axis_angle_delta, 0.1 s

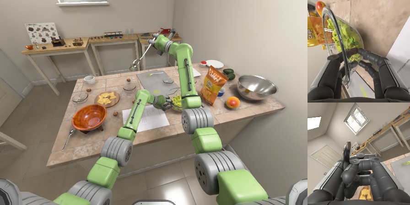R 848 18 433, 79 61 0, 45 -59 -67, 0, tips 21 26 116, 18 -12 78, -18 -15 81, -18 19 115. L 689 -112 54, 35 -69 -63, -28 56 -78, 0, tips 19 4 145, 18 -10 147, -18 -11 146, -18 7 146. Base. Head 0 45. Camera 119 -1 647, 71 0 -71, 0 -100 0

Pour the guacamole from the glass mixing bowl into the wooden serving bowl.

right position: -0.1 0.0 0.1; rotation: 0.03 -0.63 -0.78 0.2; thumb: -0.1 0.6 -1.0; index: 0.0 -0.5 0.1; middle: 0.0 -0.3 0.5; ring: 0.0 0.7 -1.3
left position: 0.0 0.0 0.2; rotation: -0.95 -0.32 0.01 1.2; thumb: 0.0 -2.8 -1.9; index: 0.0 4.4 -3.3; middle: 0.0 4.2 -3.1; ring: 0.0 -4.1 -3.2
base: 0.0 0.0 0.0
